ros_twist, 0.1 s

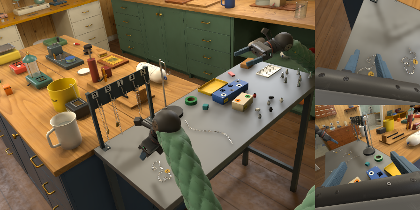R 668 25 206, 46 87 -19, 89 -46 2, 110. L 614 674 91, 55 7 -83, 13 -99 0, 40. Camera -88 1128 799, 68 -51 -52, -66 -74 -12

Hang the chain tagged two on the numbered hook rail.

right_twist: {linear: {x: 0.000, y: -0.002, z: 0.000}, angular: {x: 0.00, y: 0.00, z: 0.00}}
right_gripper: {position: 0.110}
left_twist: {linear: {x: -0.191, y: -0.083, z: -0.062}, angular: {x: 0.00, y: 0.16, z: -0.25}}
left_gripper: {position: 0.039}
